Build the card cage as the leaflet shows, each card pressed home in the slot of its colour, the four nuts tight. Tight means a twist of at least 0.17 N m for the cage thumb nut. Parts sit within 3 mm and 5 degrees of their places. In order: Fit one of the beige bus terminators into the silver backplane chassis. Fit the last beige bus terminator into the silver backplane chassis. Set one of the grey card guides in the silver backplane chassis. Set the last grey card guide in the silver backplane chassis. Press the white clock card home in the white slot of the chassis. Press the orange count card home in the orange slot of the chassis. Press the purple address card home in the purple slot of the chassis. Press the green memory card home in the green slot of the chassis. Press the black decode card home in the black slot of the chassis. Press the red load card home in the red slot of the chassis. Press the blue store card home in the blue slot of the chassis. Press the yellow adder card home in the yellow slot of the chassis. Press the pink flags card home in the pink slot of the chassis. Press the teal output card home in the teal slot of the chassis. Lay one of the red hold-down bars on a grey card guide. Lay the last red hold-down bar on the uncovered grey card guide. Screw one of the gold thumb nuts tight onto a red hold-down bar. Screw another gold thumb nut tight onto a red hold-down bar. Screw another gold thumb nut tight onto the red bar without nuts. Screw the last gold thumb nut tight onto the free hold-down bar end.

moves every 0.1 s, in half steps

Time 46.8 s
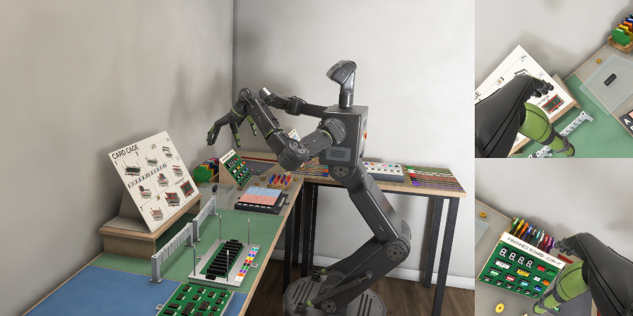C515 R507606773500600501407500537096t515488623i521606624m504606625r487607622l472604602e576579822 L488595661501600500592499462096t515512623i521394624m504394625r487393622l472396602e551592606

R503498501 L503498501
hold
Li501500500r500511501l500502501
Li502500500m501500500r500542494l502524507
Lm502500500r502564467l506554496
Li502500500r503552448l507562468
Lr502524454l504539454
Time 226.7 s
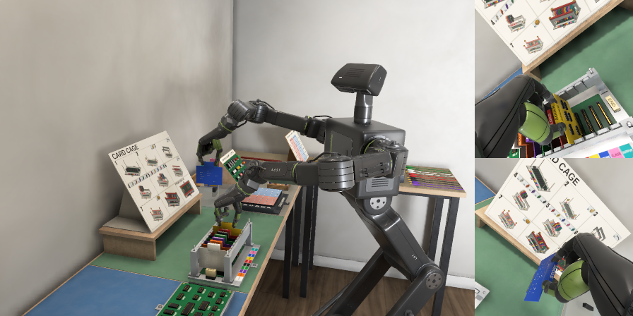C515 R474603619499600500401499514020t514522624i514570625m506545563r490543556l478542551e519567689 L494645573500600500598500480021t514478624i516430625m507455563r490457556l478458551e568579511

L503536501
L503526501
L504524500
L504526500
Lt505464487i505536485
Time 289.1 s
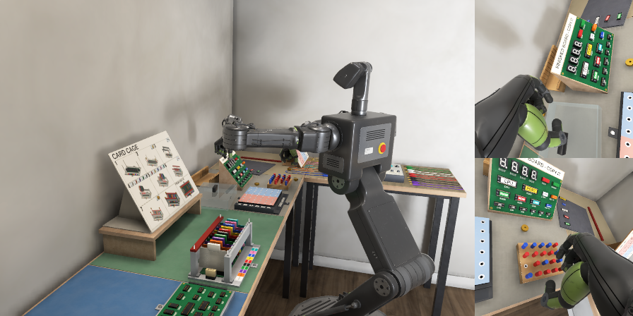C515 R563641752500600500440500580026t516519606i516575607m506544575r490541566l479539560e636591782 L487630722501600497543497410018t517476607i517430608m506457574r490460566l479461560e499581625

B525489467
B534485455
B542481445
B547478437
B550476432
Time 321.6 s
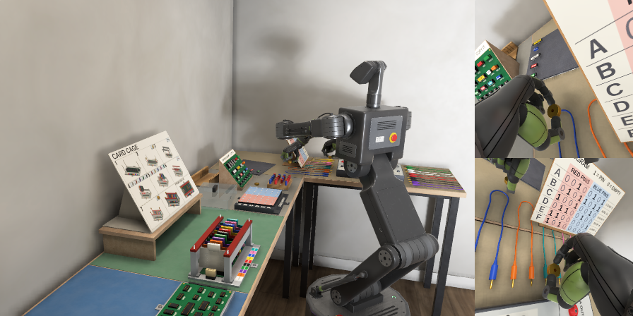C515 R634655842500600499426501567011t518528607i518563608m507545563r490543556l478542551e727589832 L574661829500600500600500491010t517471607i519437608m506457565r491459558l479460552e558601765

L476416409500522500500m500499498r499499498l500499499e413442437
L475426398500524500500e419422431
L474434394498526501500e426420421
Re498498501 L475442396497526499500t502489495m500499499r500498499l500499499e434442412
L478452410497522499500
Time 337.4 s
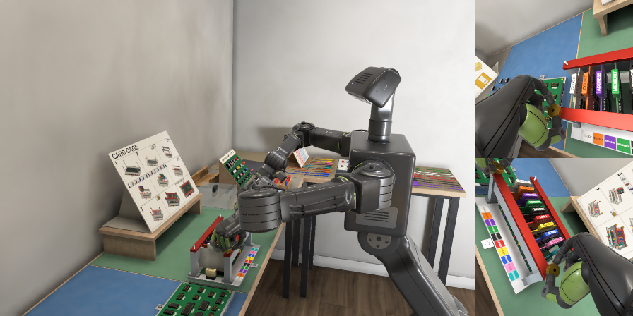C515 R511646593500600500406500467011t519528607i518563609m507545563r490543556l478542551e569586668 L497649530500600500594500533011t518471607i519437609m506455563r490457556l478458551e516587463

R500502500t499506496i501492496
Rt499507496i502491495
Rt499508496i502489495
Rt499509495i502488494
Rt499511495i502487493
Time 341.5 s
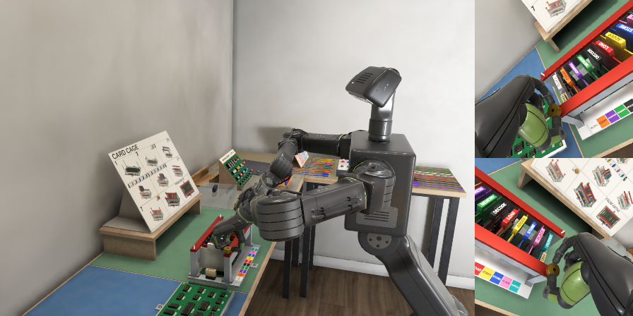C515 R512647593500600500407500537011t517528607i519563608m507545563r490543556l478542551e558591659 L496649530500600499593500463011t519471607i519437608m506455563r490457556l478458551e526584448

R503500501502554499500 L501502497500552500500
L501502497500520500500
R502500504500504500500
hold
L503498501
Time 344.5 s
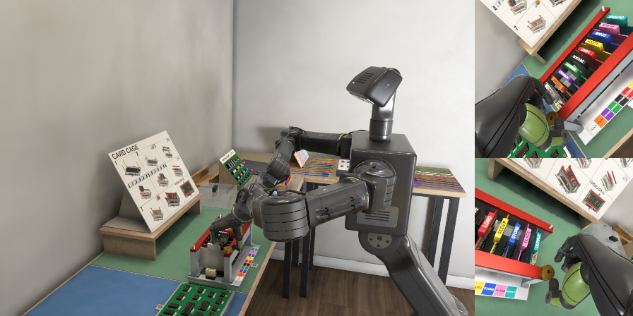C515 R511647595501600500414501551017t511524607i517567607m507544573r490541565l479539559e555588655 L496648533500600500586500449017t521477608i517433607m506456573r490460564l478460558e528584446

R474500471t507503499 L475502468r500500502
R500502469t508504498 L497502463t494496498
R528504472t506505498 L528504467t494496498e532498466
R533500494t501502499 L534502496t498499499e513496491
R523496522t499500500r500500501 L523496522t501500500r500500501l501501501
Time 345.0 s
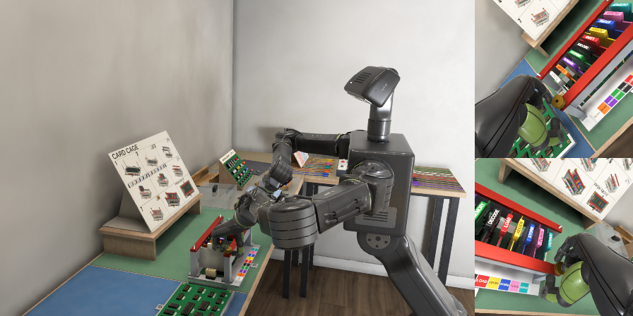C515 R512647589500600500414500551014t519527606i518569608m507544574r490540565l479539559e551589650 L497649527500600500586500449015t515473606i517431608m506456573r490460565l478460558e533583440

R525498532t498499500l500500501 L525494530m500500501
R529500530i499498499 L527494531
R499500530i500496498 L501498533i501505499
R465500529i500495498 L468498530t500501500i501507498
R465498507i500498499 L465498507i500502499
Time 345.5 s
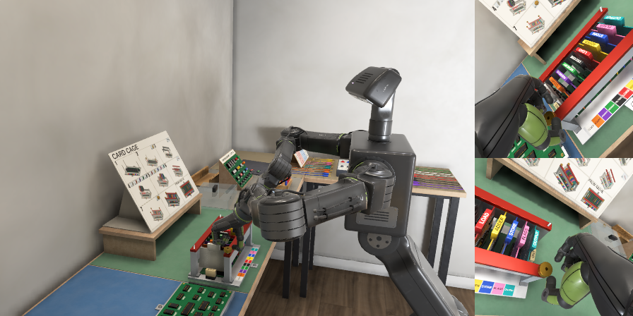C515 R512647597501600500414501551016t516524607i517567607m507544574r490540566l478539560e556589656 L496649535500600500586500449016t518476606i517433607m506456574r490460566l479461559e527584447

R481498481t500501500i500500501 L481500481i499500500
R476498472i500501501 L480500470t498498500i500499501
R474500471t506502499 L475502468
R498500470t506504498 L497502463t494496499
R528502472t505504498 L528504467t494495498e534496469
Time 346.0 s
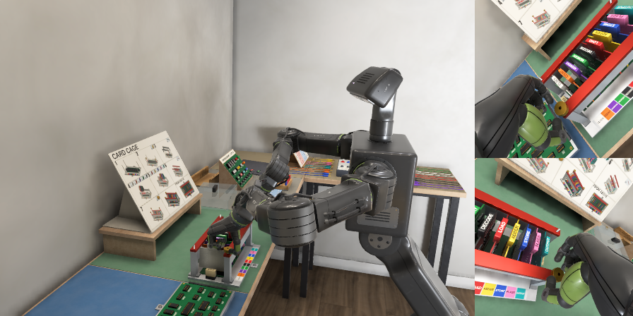C515 R510647589500600500414500551015t518526606i517568608m507544574r490540566l478539560e551589651 L495649527500600500586500449015t517474607i517432608m506456574r490460566l479461559e531584442

R533500494t501501500 L533502494t498498499
R523498522t499500500 L523494522t501500500
R525498530t498499500 L525494532t502501500
R529498530 L527496531i500502499
R499500530i499496498 L501498533i501505498
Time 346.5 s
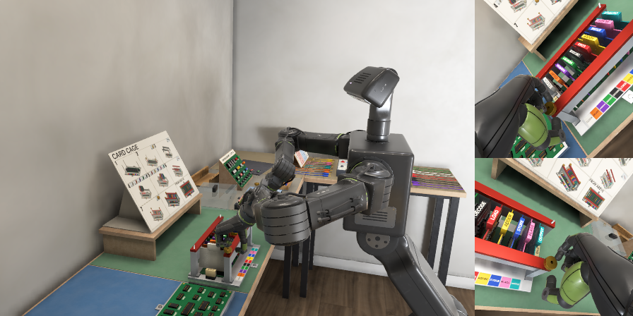C515 R515647594500600500414500551016t517526606i517570608m507544574r490540566l478539560e554589655 L500649532500600500586500449016t517474606i517429609m506456574r490460566l479461559e529583443

R467500528i500495498 L468498530i501506497
R465498507i500498499 L465498507i500502499
R481498481i500500501 L483500480
R476500472t503502500i500501501 L479500468i500499501
R474500471t506502500 L475502468t495498500
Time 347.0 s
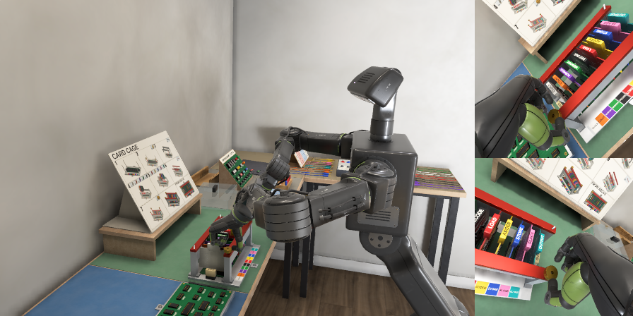C515 R510647593500600500414500551018t513523608i517568608m507544574r490540566l478539560e553588653 L495648531500600500586500449018t523477608i517432608m506456574r490460566l479461559e528583445

R498500470t507504499 L497502463t493497499
R528502472t505505498 L527504466t493496498
R533500494t501502499 L533502494t498498499
R524498521t499500500 L523496522t501500500e484498513
R525498530t498499500 L524494533e478494523
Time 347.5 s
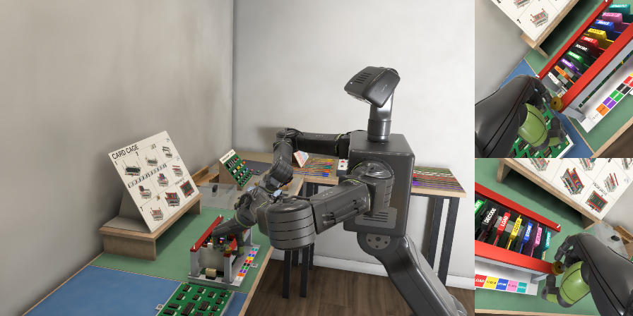C515 R513647591500600500414500551016t518527606i518571609m507544574r490540566l478539560e552589652 L498649528500600500586500450016t516474606i517429609m506456574r490460566l479461559e532584441

R527500531 L527496531
R500500531t499499500i499495498 L501498533i501505498
R467498528i500495498 L468498530i501506498
R464498505i500498499 L466498504i500502499
R481498481i500500501 L483500480
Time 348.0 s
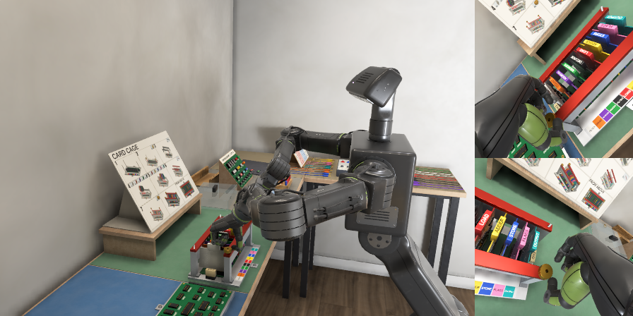C515 R511647596501600500414501551016t513524607i517567607m507544574r490540566l478539560e555588656 L496649534500600500586500449017t520476607i517433607m506456574r490460566l479461559e527584447

R478500471i500501501 L480500470i500499500
R474500471t507502499 L475500468
R498500470t507504498 L497502463t494496498
R528502472t505505498 L528502467t494495498
R536500495t501501499 L535500493t498498499
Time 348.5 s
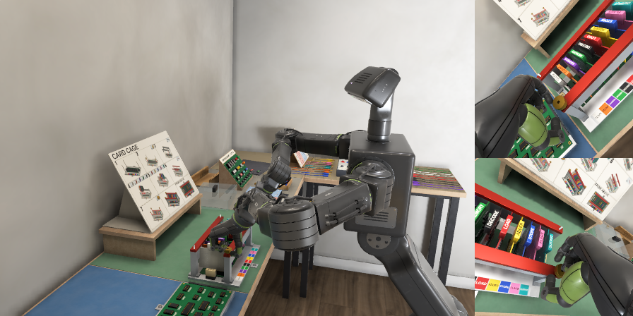C515 R511648589500600500414500551014t519527606i517568608m507544574r490540566l478539560e551589650 L496649526500600500586500449015t516474606i517432607m506456574r490460566l479461559e533584440

R524498521t499499500 L523496522t501500500e484496513
R523498531t498499500 L524496533e478494523
R527500531 L527496531
R500500531i500495498 L501498533i501505499
R467498528i500495498 L468498530i501506499
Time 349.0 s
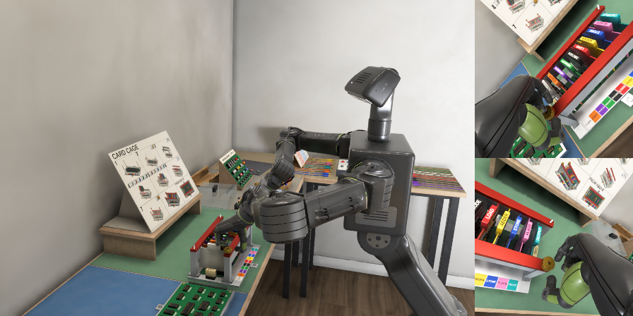C515 R513648596500600500414500551015t517526606i517568608m507544574r490540566l478539560e555589656 L498649534500600500586500449015t517474606i517432608m506456574r490460566l479461559e528584445

R465498507i500498499 L465498507i500502500
R481498481i500501500 L483500480
R478498471t503502500 L479500468i500499500
R474500471t506502500 L475502468t495498500
R498502470t507503499 L497502463t493497499
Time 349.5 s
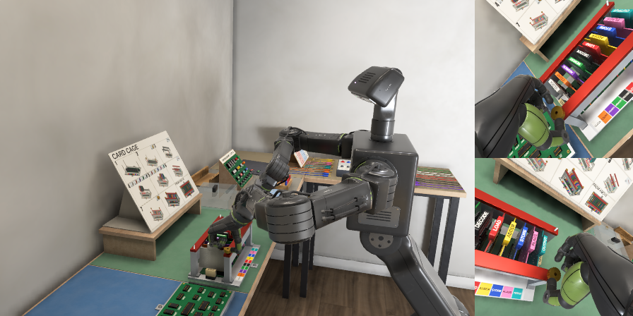C515 R509647591500600500414500551017t516524608i517568607m507544574r490540566l478539560e552588652 L494649529500600500586500449017t519476607i517432608m506456574r490460566l479461559e529584444

R528502472t505504498 L525502467t493496498
R533500494t501501499 L533502494t498498499
R522498520t499500500 L523496522t501500500e484498513
R523498531t498499500 L525494530e480494522
R533500528i499497500 L533496528
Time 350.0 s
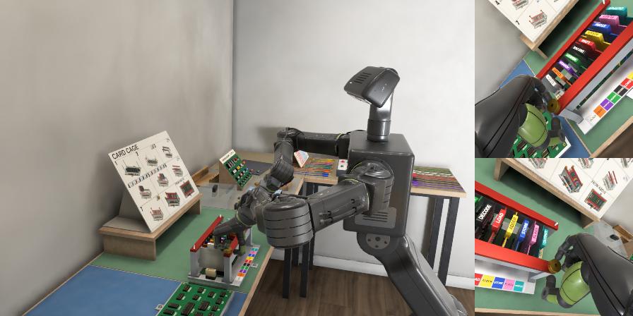C515 R514648592500600500414500551017t518526606i517572608m507544574r490540566l478539560e553589653 L499649530500600500586500449017t516474606i516427609m506456574r490460566l479461559e530584442

R528498515i500495500 L529498517i501505499
Li501508498
Ri500495499 L507498496i501508498
Li501508497
Li500508497
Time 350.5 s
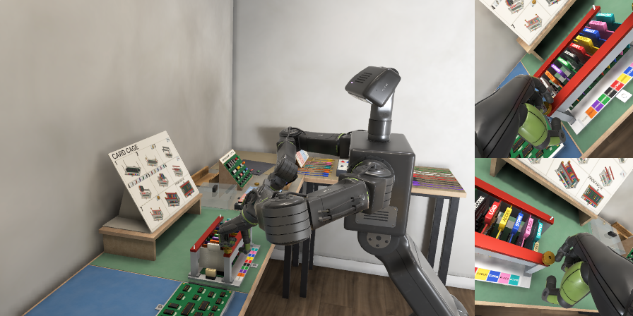C515 R517648594500600500414500552016t517525606i517569608m507544574r490540566l478539560e555589655 L502649532500600500586500448016t517474606i518430609m506456574r490460566l479461559e529584444

Ri500496498 Li500507497
Li500506497
R500498496 L499498494
R480498508 L479498507
R455498521 L454496519i500503498
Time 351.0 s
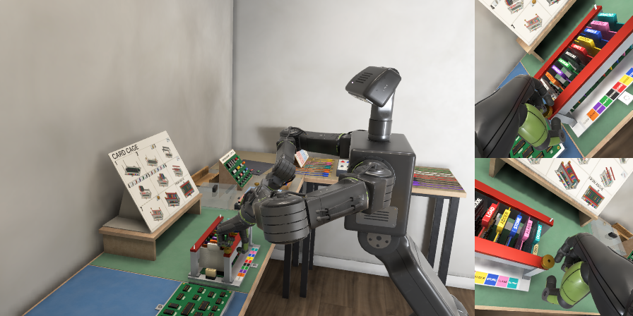C515 R514648595500600500414500551014t517526606i518566607m507544574r490540566l478539560e555589655 L499650533500600499586500449013t517474606i518437606m506456574r490460566l479461559e528584445

R458498510i500499499 L457496509i499500500
R481500485i500502501 L481498485i499497501
R478500475 L479500473i499496502
R471500474t505503499i500502501 L471502470i499496502
R492500472 L492502466t494497498
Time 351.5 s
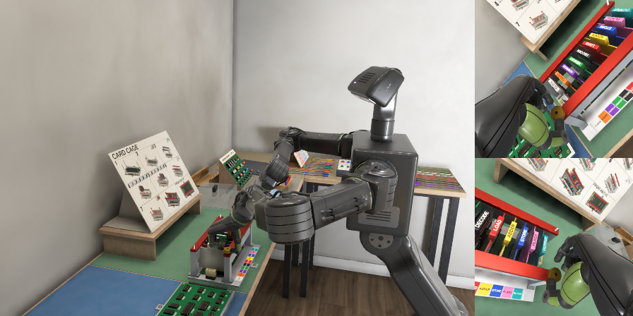C515 R509647591500600500414500551017t517524608i518567608m507544574r490540566l478539560e552588652 L494649529500600500586500449017t519476608i517433608m506456574r490460566l479461559e529584444

R526502471t504505497 L523502466t494496497
R536500491t501502499 L536502491t498498499
R525496518t499500500 L525496518t501500500e488496508
R523496531 L522494529e479494520
R529500530i499498499 L529496530
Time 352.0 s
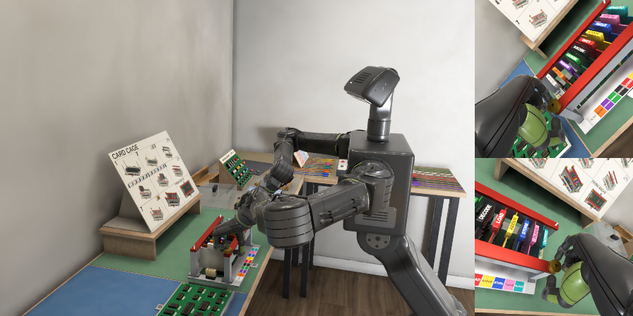C515 R514648592500600500414500551016t517527606i517572609m507544574r490540566l478539560e553589653 L498650529500600500586500450017t517474606i516428609m506456574r490460566l479461559e531584442

R506500529t499499500i499496498 L508498532i501504498
R471498531t500499500i500495498 L472498533i501506497
R463498512i500498499 L463498512
R480500483i500500501 L480500483i500501500
R480498470i500501501 L482500469t499498500i500499501
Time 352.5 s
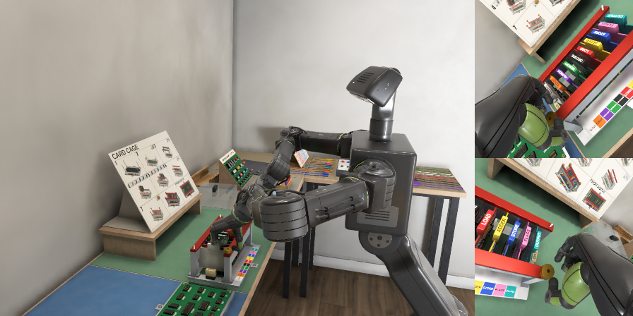C515 R511648595501600500414501551016t512524607i517568608m507544574r490540566l478539560e555588655 L496649533500600500586500449017t521476607i517433607m506456574r490460566l479461559e527584446

R471498470t506502500 L472500467t496498500
R491500469t507503499 L491502464t494497499
R525502469 L522504464t493495498
R535502489t501502499 L535504489
R523498518t499500500 L525496518t501500500e488496508
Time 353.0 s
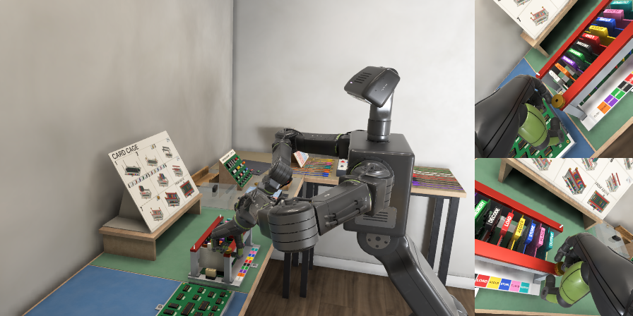C515 R512648588500600500414500551014t519526606i517568608m507544574r490540566l478539560e551589650 L497650526500600500586500449014t515473606i517432608m506456574r490460566l479461559e533584440

R523496531 L523494531e478496523
R530498532 L529496530e482498518
R507500530t499499500i500496499 L508496532i501505498
R470500529i500495498 L472498533i501507498
R463498510i500498499 L463498510i500503499
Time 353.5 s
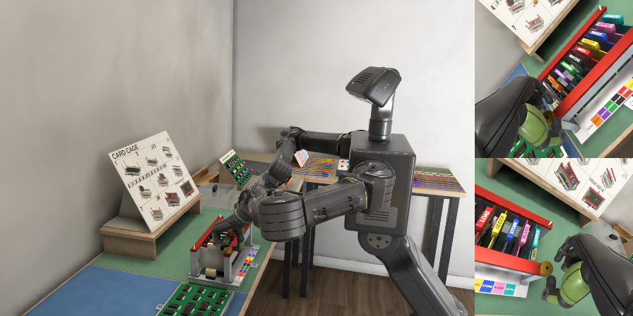C515 R512648597500600500414500551017t516524607i517567607m507544574r490540566l478539560e556588656 L496650535500600500586500449016t518475606i517433607m506456574r490460566l479461559e527584447

R480498483 L480500483i500500501
R479498473t503503499i500501500 L481500472
R472500472 L473500469t496498499i500499500
R492500471t506504498 L491502464t493497499
R525500469 L522504464t492495498
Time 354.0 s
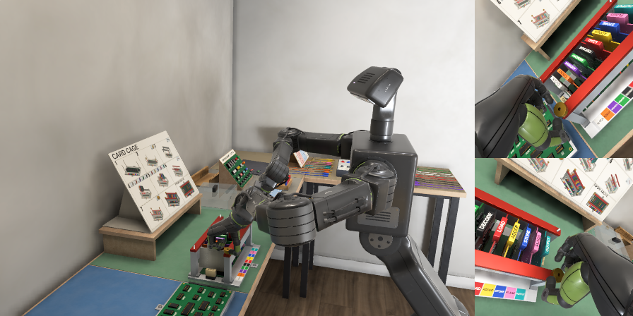C515 R510648590500600500414500551015t518526606i517568607m507544574r490540566l478539560e552589651 L495650527500600500586500449015t517475607i517432607m506456574r490460566l479461559e531584442

R535500489t501502499 L535502489t497498499
R524498517t499500500 L524496517t501500500
R523496531 L523494531e477494521
R530498532 L530496532
R507500530i499496500 L508496534
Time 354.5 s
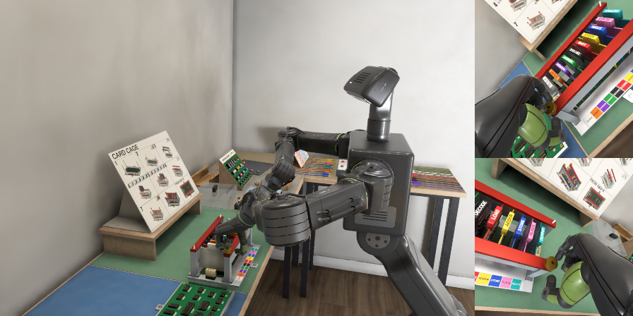C515 R515648594500600500414500551016t518526606i517570608m507544574r490540566l478539560e554588654 L500650531500600500586500449017t517474606i517428608m506456574r490460566l479461559e529584443

R471500531i500495500 L474498532i501506499
R463498510i500498500 L463498510
R480498483 L478498484i500501500
R479498473i500501500 L480500470i500499501
R471500470 L473500469
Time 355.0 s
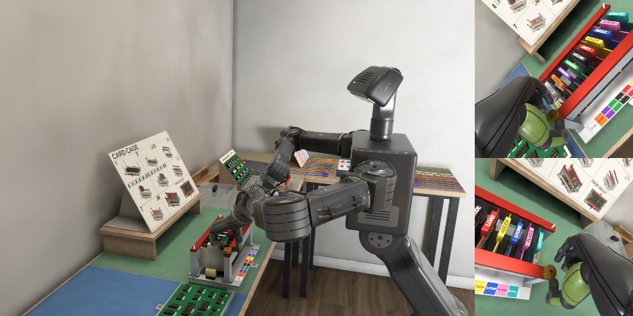C515 R511648594501600500414501551017t512523608i517568608m507544574r490540566l478539560e554588654 L495649532500600500586500449018t522477608i517433608m506456574r490460566l479461559e528584445

R492500466t508503499 L491502464t494496499i500499500
R523500466t507504498 L522504464t493495498
R532502488t503502499 L534502487
R523498518t499500500 L524496517t500500499
R523496531 L523494531t502501500e477494521
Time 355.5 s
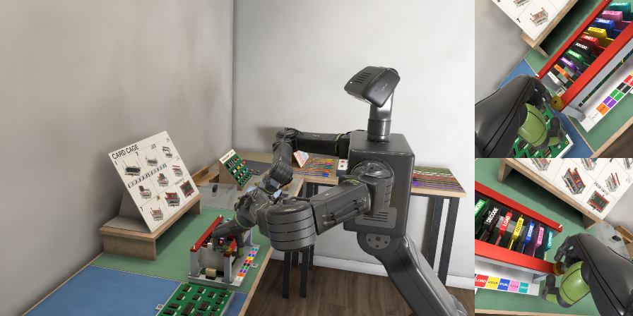C515 R513648590500600500414500551015t519527606i518570609m507544574r490540566l478539560e551589651 L497650528500600500586500450015t516473606i517430608m506456574r490460566l479461559e532584441

R531498534 L530496532
R508500534i499496499 L508496534i501504499
R472500533i500495498 L475498533i501506498
R463498512i500498499 L463498512
R480498483 L478500484
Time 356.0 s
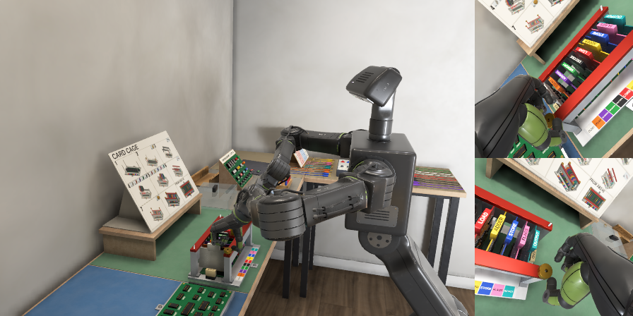C515 R511648597501600500414501551017t514524607i517568607m507544574r490540566l478539560e555588656 L496650534500600500586500449016t519476607i517433607m506456574r490460566l479461559e526584447

R480498470 L480500470i500499501
R471498470t505502499 L473500469t496498500
R482498473t509502499 L483502471
R499500476t511504498 L498504474t492496498
R506500486t513504498 L506504486t491495498
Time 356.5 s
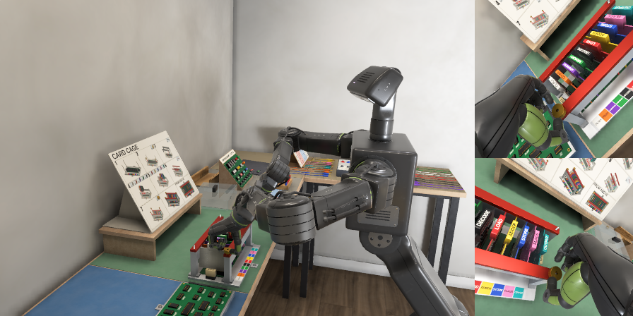C515 R510648591500600500414500551015t517526606i517568607m507544574r490540566l478539560e552588652 L495650529500600500586500449016t518475607i518432608m506456574r490460566l479461559e530584443

R514500506t508504498 L514502506t494496498
R516498514t501500500 L516496514t499500500
Rt497499501 L514494511t501501500
Rt495498501 Lt503502501
hold
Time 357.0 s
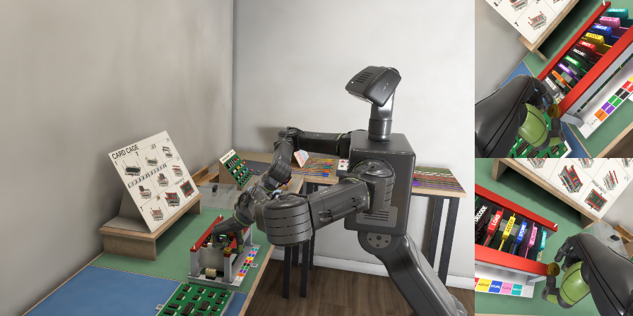C515 R512648593500600500414500551014t517526606i517568607m507544574r490540566l478539560e553588653 L497650530500600500586500449015t517474606i518432608m506456574r490460566l479461559e530584443

hold
hold
R503498501
L502500504
hold
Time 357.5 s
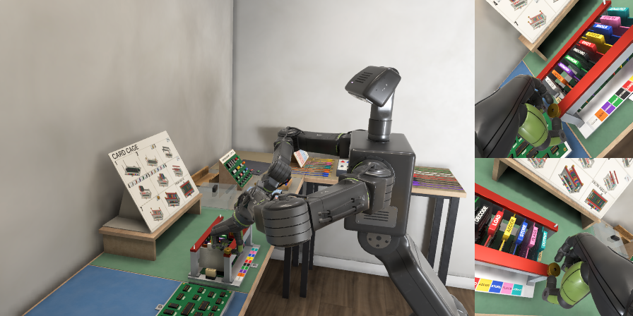C515 R512648593500600500414500551015t517526606i517568607m507544574r490540566l478539560e553588653 L496650530500600500586500449015t517474607i518432608m506456574r490460566l479461559e529584443

L503498501
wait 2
Rt501505500i501496500 L503498501500502500500t500495500i500505500
R503498501500502500500 L501498502500504500500
R503498501500504500500i501496500 L501498502500504500500i500505500
R501498502500504500500t500498500i499500500 L503498501500504500500t500497498i501504498
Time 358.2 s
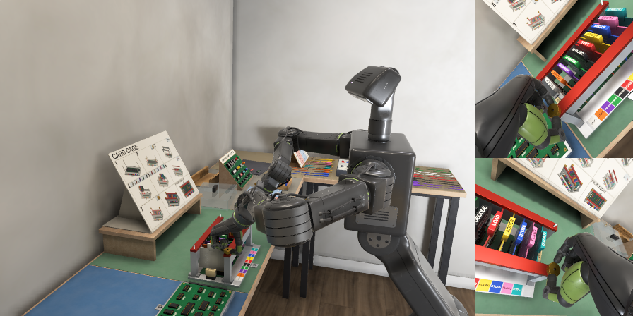C515 R512648593500600500415500553011t517529607i518565608m507544574r490540566l478539560e553588653 L496650530500600500585500447011t517472607i517435608m506456574r490460566l479461559e530584443

R501498502500504500500t501507496i501492496m500500499r500500498l501500499 L503498501500504500500t501487494i502513493m500500497r500499498l500499498
R501498502500506500500t502517491i503484491m500500497r500500497l501500497 L501498502500504500500t502479489i504520487r500500497l501500497
Rt503524487i505479487 L501496502500504500500t503477487i505522485m500500497
R503498501498504501500t503522489i504481489m500500497r500500497 L503496501501504502500t503475486i505523485m500500497r500500497l501500497
R501498502500510500500i504481490m500500497r500500497l501500498 L502496504501510502500m500500497r500500497
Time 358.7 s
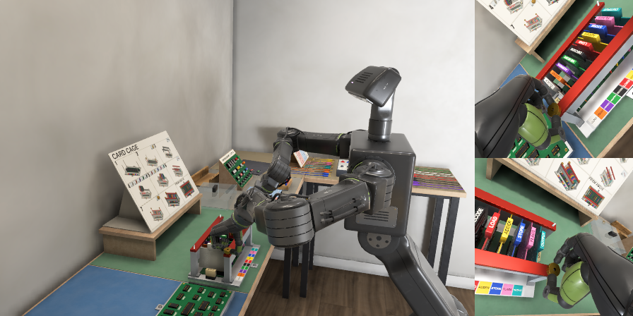C515 R512648593500600500417500556010t517529606i518564607m507544571r490540563l479539557e552589652 L496650530500600500583500444010t518470606i518436608m506456571r490460563l479461556e530584442

R501500502500516500500i504480489m500500497l501500498 L501496502500516500500t502477488i504522486m500500497l500500498
R503500501500534500500t504524487i505478487m500500497r500500497l500500498e479490473 L501498502498534501500t501482490i504519489m500500497r500500497l500500498e506484495
R503500501500548500500t504525486i505478486m500500497r500500497l500500498e469468457 L502498504498548501500t501480489i504521487m500500497l500500498
R503500501502540499500m500500497l500500498e474468462 L502498504500540500500t502477487i505523485m500500497r500499497l500499498
R503500501502528499500t505525485m500500497r500501497l500501498e482480473 L504498503500528500500t501479489i505521487m500500497l500499498
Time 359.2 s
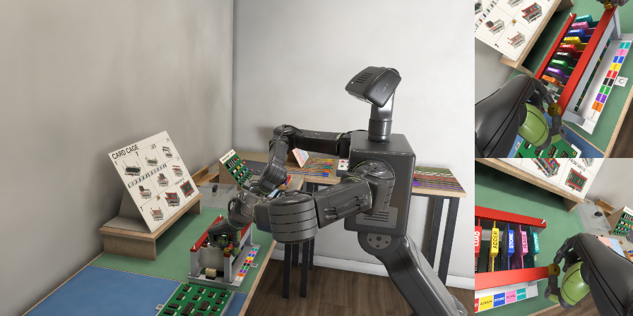C515 R512648592500600500437500578010t514529607i518564608m507544566r491540559l479539554e547584645 L496650530500600500563500422009t520470607i518436608m506456566r491460559l479460553e532581441

R504500503500522500500 L504498503500522500500t500477487i505523485m500500497
R504500503500520500500e491484482 L505498504500520500500t499480489i505521487m500499498r499499498l500499499e500500500
R504500503500520500500t507525485m500501498r499501499l500501499e490476480 L504498503500520500500t499478487i505523485l500499499
R504500503500520500500e491478482 L504498503500520500500t499477486i505524484r499499499
R504502503500520500500e492486484 L505496504499520503500t499477487r500498499l500499499
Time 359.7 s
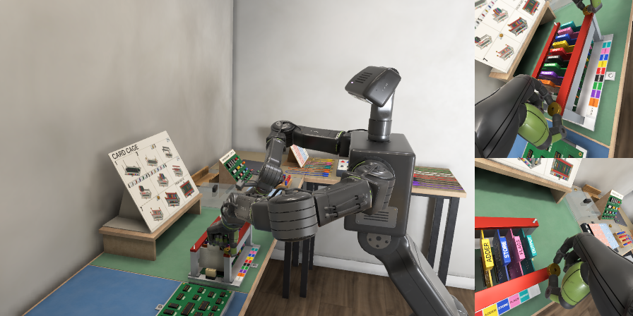C515 R512648592500600500453500588010t514529607i518564608m507545563r490541557l478541552e544579640 L496650530501600500547500412009t520470606i518436608m506455563r490459556l478459551e532579441

R504502503500520500500t507525485r500502499l500501499e492486480 L505496504501520502500
R504502503500520500500e494484483 L505496504500520500500
R504502503500520500500 L505496504500520500500
R504502503500520500500e493490481 L505498504500520500500
R504502503500522500500e493486481 L505498504501520502500
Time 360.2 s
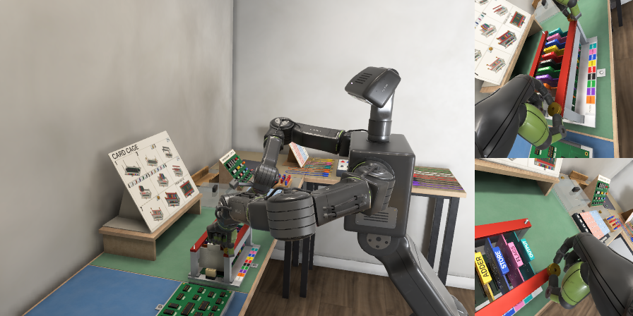C515 R512648592500600500470500595010t514529607i518564608m507545562r490543556l478542551e543575636 L496650530501600500530500405009t520470607i518436608m506455563r490457556l478458550e531580442

R504502503500520500500 L506498503501520502500
R504502503500520500500 L506498503500522500500
R504502503500520500500 L505498502500522500500
R504502503500520500500e495498487 L505498502500520500500
R504502503500522500500t509525485e494488480 L505498502500520500500
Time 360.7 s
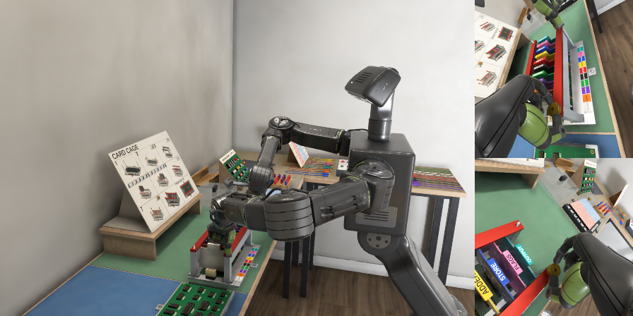C515 R512648592500600500487500599010t513529607i518564608m507545562r490543556l478542551e542574633 L496650531500600500513500401009t520469607i518436608m506455563r490457556l478458550e530581443

R503498501500498500500e499502498 L503498501500498500500
Re501510506
hold
hold
hold
